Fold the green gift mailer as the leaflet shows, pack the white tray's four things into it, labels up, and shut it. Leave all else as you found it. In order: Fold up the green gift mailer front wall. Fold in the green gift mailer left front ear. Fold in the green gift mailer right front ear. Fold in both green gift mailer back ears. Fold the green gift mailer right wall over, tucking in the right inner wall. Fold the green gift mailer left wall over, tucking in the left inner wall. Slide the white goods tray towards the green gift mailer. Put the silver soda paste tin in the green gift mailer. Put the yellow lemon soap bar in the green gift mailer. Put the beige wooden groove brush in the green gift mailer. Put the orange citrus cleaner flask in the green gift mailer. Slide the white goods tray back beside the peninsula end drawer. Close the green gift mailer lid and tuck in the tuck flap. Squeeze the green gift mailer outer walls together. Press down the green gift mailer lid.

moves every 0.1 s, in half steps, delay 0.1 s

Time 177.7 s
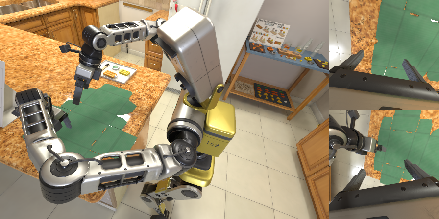C544 R432607366466591475486521597110e501562431 L411648344502600506533493594110e457594286

R456492464490468539500e498506511
R460488462491466541500e498506511
R465484462491466546500e498506511
R470480461491466549500e498506511
R476474459493464550500e497506510 L500500500
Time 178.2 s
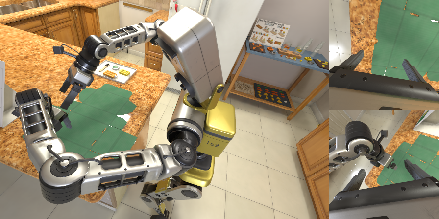C544 R421604356446571455450517585110e501564433 L411648344502600506533493594110e457595286

R481470458494464552500e497506510
R489464460493464557500e497508510
R497460463496464563500e497508510
R504456463504462575500e495508509
R514456462515456587500e493508503
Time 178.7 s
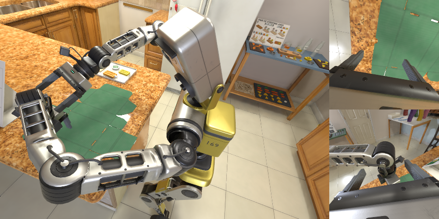C544 R417596345437538432424486563110e500566436 L411648344502600506533493594110e457595286

R528462461524454595500
R540472461531456596500
R549484462533456593500
R561500465535454589500
R568516469535452585500e493510500
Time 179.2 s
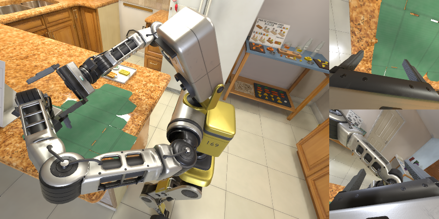C544 R425587335453507412448417521110e499567435 L411648344502600506533493594110e457595286

R574530475533452581500
R571540483532452578500
R569548491533452576500e494506499
R565556497532454574500e493510503
R557562507532454571500e493510503
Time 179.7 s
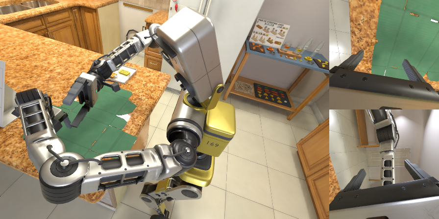C544 R444596329488515402521404483110e497569435 L411648344502600507533493594110e457594286

R552566515531454568500e495508501
R546570521529452567500e496508500
R539574528530450565500e496508500
R530576535531450561500e496508500
R521574543530452558500e495508501
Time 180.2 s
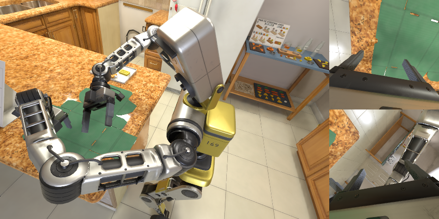C544 R458614333512543410581444484110e495572436 L411648344502600506533493594110e457595286

R513572548531452556500e495508501
R504568551530452554500e496506500
R497566555531452549500e496506500
R489562557532454548500e496508500
R482554560531456545500e496506500
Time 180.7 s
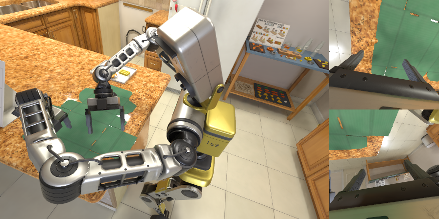C544 R460633346518573434598492518110e494574437 L411648344502600507533493594110e457594286

R477548561532456540500e497506501
R472542561533458539500e496506500
R469536558532460536500e496506500
R466528556531464533500e497504501
R463522553531466530500e498504499
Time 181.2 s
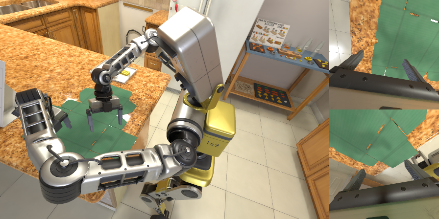C544 R454645362506593464581516556110e493576437 L411648344502600507533493594110e457594286

R463516550529468529500e498504499
R465512546527470526500e497504501
R466508545526474523500e497504501
R466504540525476520500e498504499
R466500536524478519500e498504499
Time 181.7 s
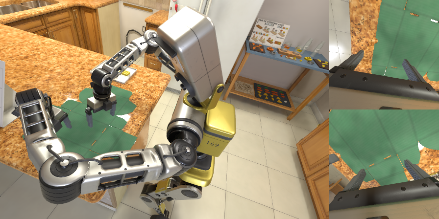C544 R445649376489599489556516581110e492577438 L411648344502600507533493594110e457594286

R470498531522482518500e498504499
R473496528520484517500e498502499
R475496525518486513500e498502499
R480494521514488511500e498502499
R482496517511490509500e499502502
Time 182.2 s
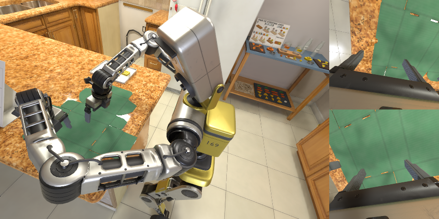C544 R437649384474596505540506592110e492578438 L411648344502600507533493594110e457594286

R486496512510492506500e498502499
R489496510509496505500e498502499
R494498506505498503500
hold
hold
